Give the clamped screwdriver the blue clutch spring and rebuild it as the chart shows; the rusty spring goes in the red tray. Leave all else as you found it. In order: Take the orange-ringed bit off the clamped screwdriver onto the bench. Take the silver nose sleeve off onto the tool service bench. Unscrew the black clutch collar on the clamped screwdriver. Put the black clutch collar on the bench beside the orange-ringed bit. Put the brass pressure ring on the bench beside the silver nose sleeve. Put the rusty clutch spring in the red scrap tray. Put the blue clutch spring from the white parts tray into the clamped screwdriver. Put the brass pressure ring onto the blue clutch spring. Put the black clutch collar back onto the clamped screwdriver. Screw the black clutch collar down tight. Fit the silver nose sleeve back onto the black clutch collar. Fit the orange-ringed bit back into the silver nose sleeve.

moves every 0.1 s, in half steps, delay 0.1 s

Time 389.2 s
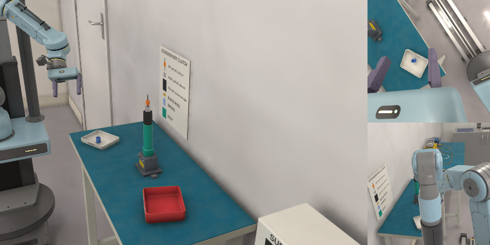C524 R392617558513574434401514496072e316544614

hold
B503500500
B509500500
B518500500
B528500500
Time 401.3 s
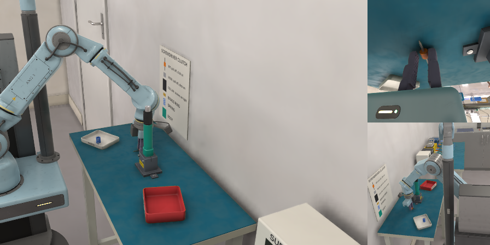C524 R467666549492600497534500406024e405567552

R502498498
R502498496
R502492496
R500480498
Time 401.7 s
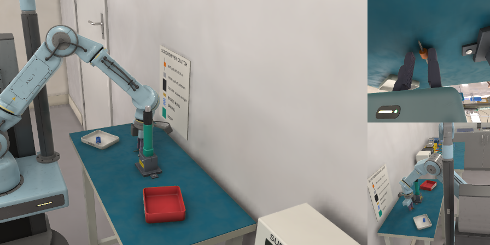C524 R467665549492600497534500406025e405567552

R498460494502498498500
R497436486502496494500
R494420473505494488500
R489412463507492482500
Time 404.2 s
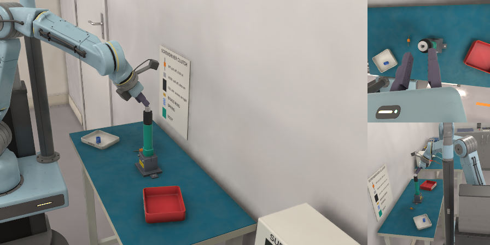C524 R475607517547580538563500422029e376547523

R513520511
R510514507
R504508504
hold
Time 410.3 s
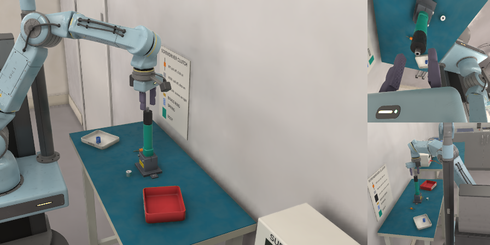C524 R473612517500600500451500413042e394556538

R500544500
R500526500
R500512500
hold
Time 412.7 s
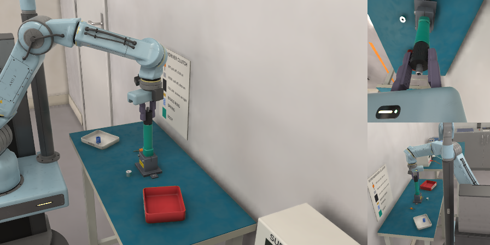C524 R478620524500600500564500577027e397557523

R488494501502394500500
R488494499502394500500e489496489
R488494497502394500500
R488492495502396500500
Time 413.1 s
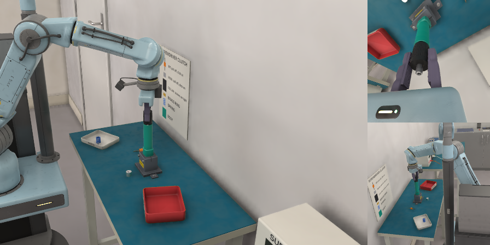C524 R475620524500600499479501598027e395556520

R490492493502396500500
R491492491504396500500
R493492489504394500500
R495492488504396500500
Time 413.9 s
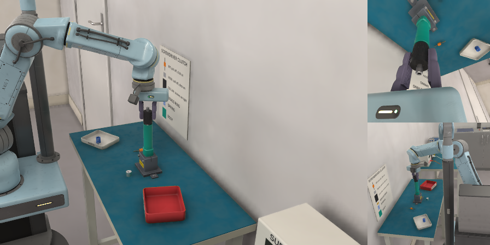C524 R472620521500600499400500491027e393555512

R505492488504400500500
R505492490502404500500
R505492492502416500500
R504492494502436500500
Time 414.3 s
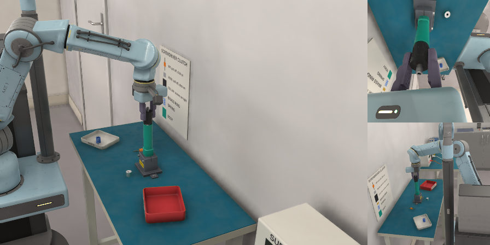C524 R474620519500600499432500426027e394557507

R502492496502464500500
hold
hold
R496496496502500500510
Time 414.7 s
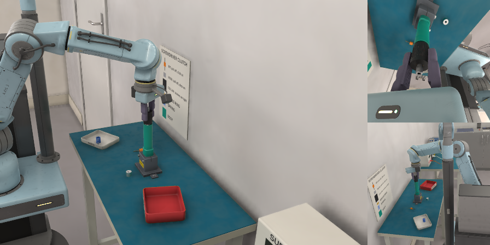C524 R474620518500600499451499413027e395558505

R494498494502504500500
R492502497502526500500
R494504504500552502500
R491500509500576502500
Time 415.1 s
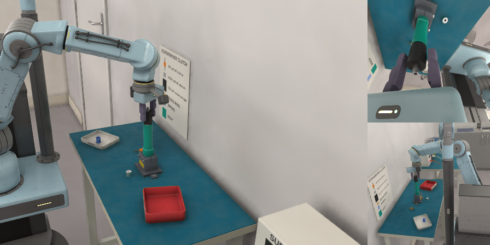C524 R473620517500600500440500420037e394557505

R493500512500592500500
R493500514498598500500
R495500514498600502500
R499500514500598502500
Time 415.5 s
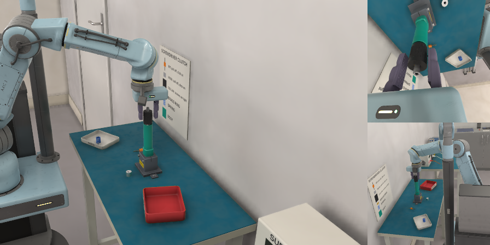C524 R472620520500600500403500477037e392555509

R501500514500600500500
R503500514498600500500
R505500512498598502500
R509500511500600502500
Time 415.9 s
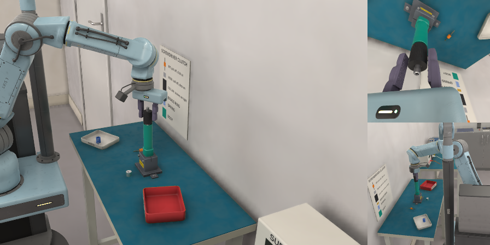C524 R472620523500600500413500550037e392555514

R511500511500602500500
R513500509498604500500
R514500505498604502500
R514500501500604502500e514506525
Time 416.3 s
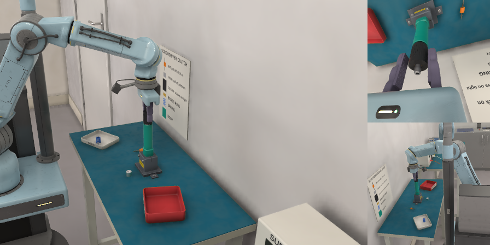C524 R475620525500600500474500596037e394555518

R516500499500606500500
R516500497498608502500
R515500493498608502500
R511502491500608500500
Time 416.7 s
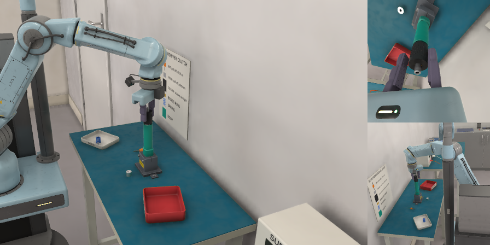C524 R478620524500600500552500585037e397557523

R509500489500608500500
R509500485498610502500
R505500486498608502500
R501500484500610500500
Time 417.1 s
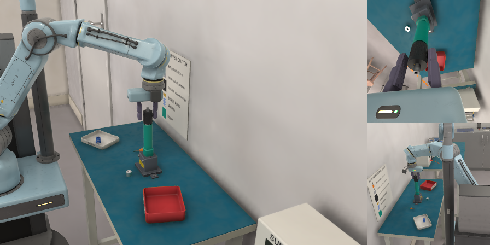C524 R480620522500600500598500519037e399558526

R497500486500610500500
R495502486500610502500
R491500487500608502500
R489500487498610500500
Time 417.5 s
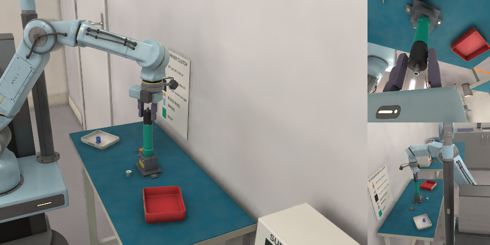C524 R479620518500600500580500440037e399558529

R487500491498610500500
R486500495500608502500
R484500497500608502500
R486500501498606500500
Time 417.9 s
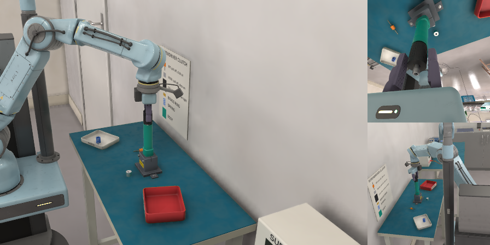C524 R476620517499600500500500400037e397558535

R488498503498588500500
R490500503500566500500
R496500502500536500500
R500500500500512500500
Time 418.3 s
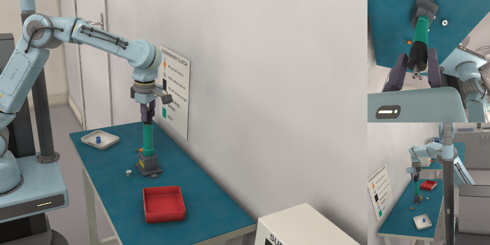C524 R474620517500600500453500412037e396557538

R500500500
hold
hold
hold
R502500502500498500463e503502508
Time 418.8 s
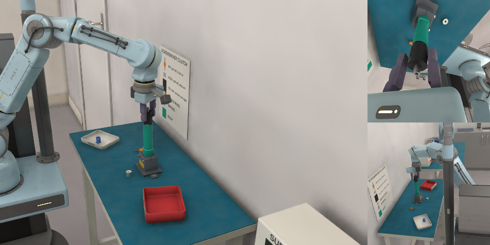C524 R474620517500600500450500413037e396557538

R504500504500494500500
R506500502500474500500
R504500498500450500500
R508500499500422500500
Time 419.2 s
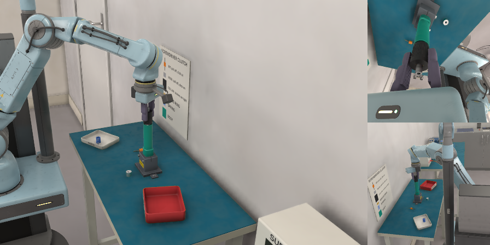C524 R474620518500600500458500409027e396557539

R510500499500400498500
R512500501502392498500
R512498503502390498500
R510498505502390498500
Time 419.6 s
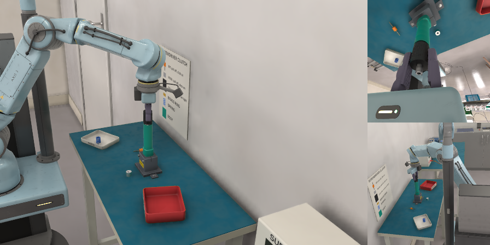C524 R477620518500600500526500403027e398558534

R508498507502390498500
R505498508504390498500
R503498510504390500500
R501498510504390500500
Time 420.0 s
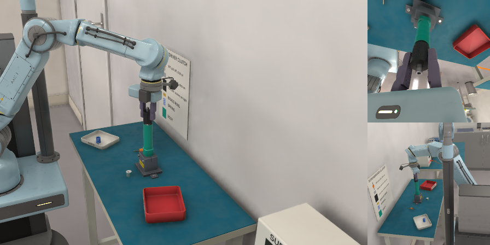C524 R479620520500600499593500464027e398558529

R499496510504390500500
R495496510504390500500
R493496510504392500500
R491496507504390502500
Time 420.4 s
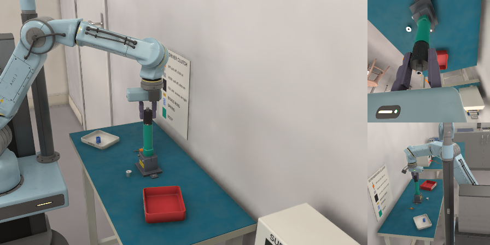C524 R479620522501600499594500535027e398557526

R490496505504390502500
R490496503502392502500
R488494501502394500500
R488494499502396500500
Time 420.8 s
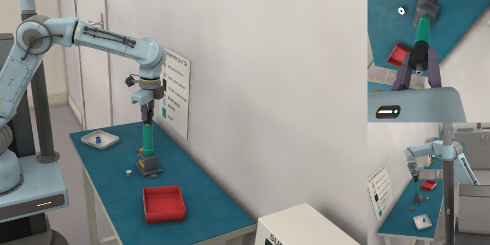C524 R477619524500600499537500593027e396556522

R488494497502396500500
R488494495502398500500
R488494493502396500500e491496487
R491494491502396500500
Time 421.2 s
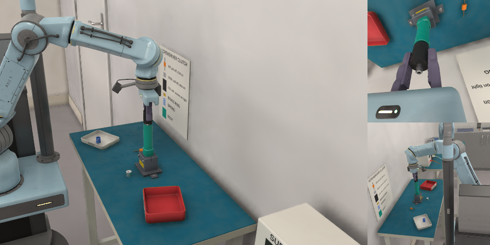C524 R474619524500600499460501592027e394555518

R493494489504396500500
R495494488504398500500
R495494488504398500500
R497494488504400500500
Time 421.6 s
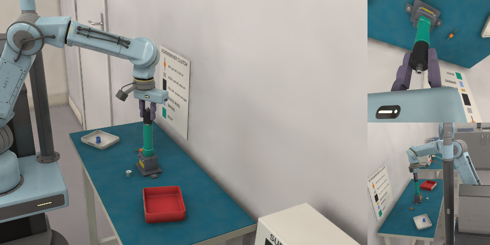C524 R473619522500600499407501537027e393555514

R499494488504400502500
R501494488502402502500
R503494488504402502500
R505492488504404502500
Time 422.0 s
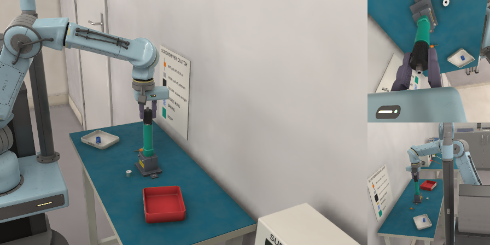C524 R473619520501600499407500462027e393555509

R505492490502416502500
R504492494502436502500
R500492496502464502500
hold
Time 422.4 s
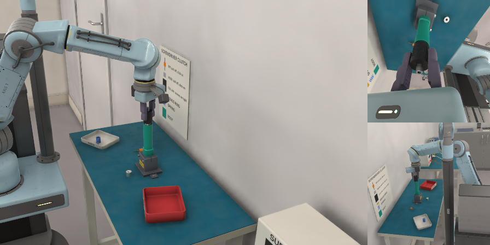C524 R474619518501600499446500416027e394557505

hold
R496496496502502502510
R494498494502506502500
R492502495502526502500
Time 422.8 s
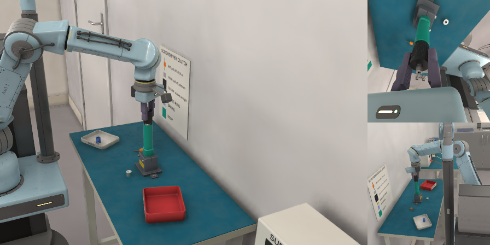C524 R474619518501600499451500413029e394557505

R494504504500550502500
R491500509500576502500
R491500511500592500500
R493500514498598500500
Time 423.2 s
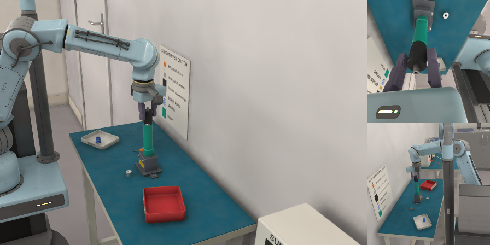C524 R473619518500600500424500435037e393556507

R495500514498598502500
R499502514500600502500
R501500514500600500500
R503500514498600500500
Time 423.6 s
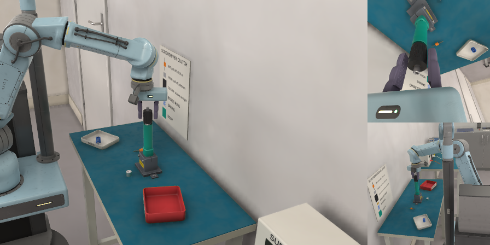C524 R471619521500600500400500504037e392555511

R505500514498600502500
R509500513500600502500
R511500511500602500500
R514500507498604500500
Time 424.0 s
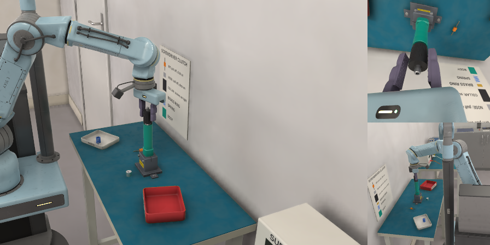C524 R473619524500600500431499572037e393555516

R514500505498604502500
R516500503498604502500
R516500499500606500500
R514502495500608500500e512506523
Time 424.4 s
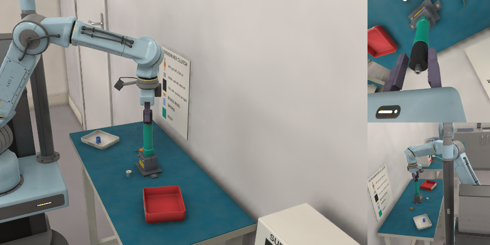C524 R476619525500600500503500600037e395556520

R513500493500610502500
R513500493500608502500
R511500487498608502500
R507500486498608502500
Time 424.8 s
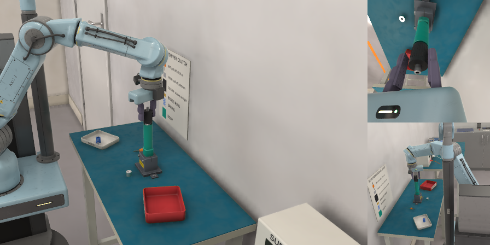C524 R479619524500600500576500565037e398557524

R503500486500610500500
R501500484500610500500
R499500484498610502500
R495500486498610502500
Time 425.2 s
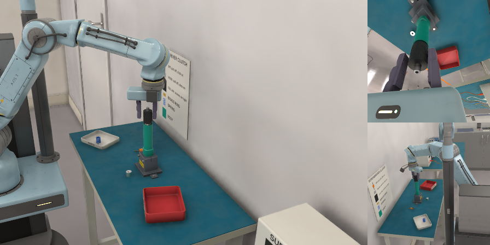C524 R480619520500600500599500488037e399558527

R491500487500608500500
R489500489500608500500
R489500491498610502500
R486500493498608500500
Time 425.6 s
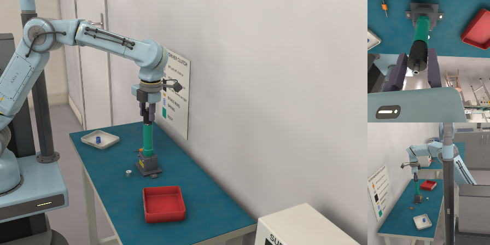C524 R478619517500600500558500419037e398558531

R484500497500610500500
R484500501500606500500
R488500503498588502500
R492500503498564500500e496502524
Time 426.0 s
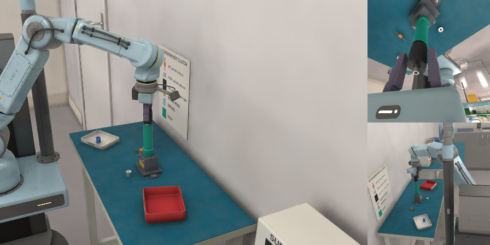C524 R475619517500600500480500402037e396557536

R496500502500536500500
R498500502500512500500
hold
R500500500
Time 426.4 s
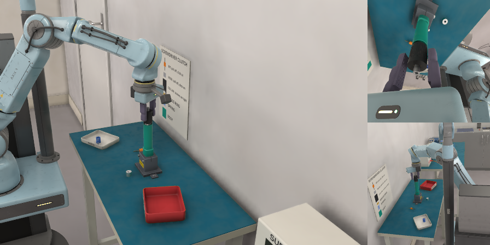C524 R474619517500600500451500413037e396557539

R500500500500500500463
R502500502
R504500504500494500500
R506500502500474500500
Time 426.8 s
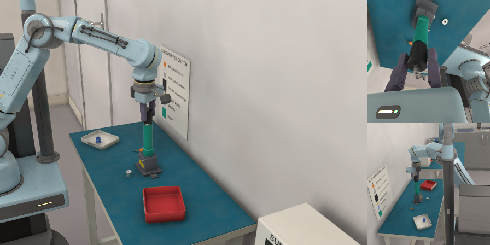C524 R474619517500600500450500413031e396557539

R504500498500448500500
R508500499502420500500
R510498499502400500500
R512498501502392498500
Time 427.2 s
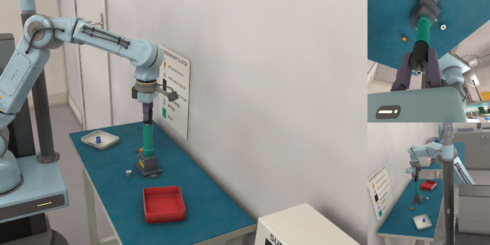C524 R475619518500600500485500401027e397558536

R510498503502392498500
R510498505502390498500
R508498507504390498500
R505496508504390500500
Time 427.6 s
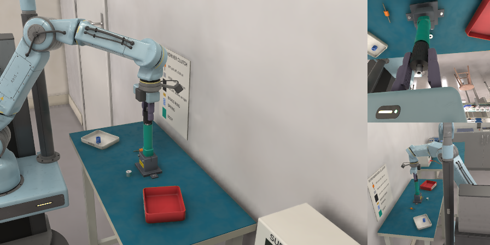C524 R478619518500600499563499422027e398558531

R503496508504390500500
R501496510504390500500
R499496510504392500500
R495496510504390500500
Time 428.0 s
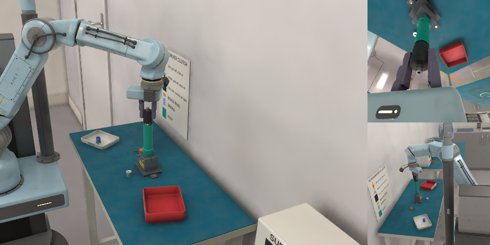C524 R479619521500600499600500494027e398558527

R493496508504390500500
R491494507504392502500
R490494505502392502500
R490494503502392502500
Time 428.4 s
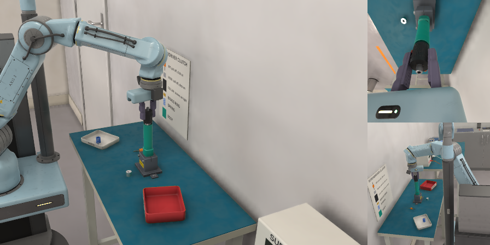C524 R478619523501600499572500570027e397557524

R488494501502394502500
R488494499502394500500
R488494497502396500500
R488492493502398502500e493496487
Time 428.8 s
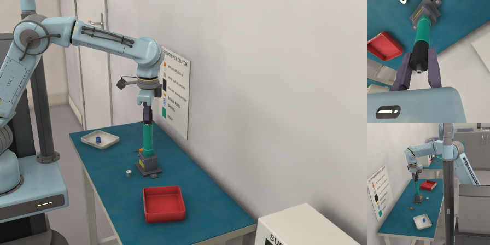C524 R476619524501600499498501600027e395556520

R488492493502396502500
R491492491502394500500
R493492489502396500500
R495492488502398500500
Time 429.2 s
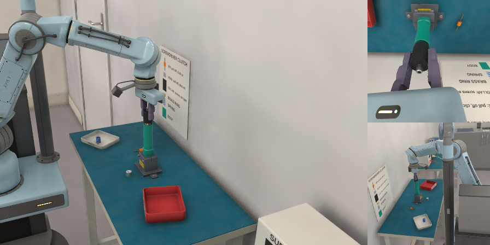C524 R473619523500600499428501569027e393555516

R495492488502400500500
R497492488504400502500
R499492488504400502500
R501492488502400500500
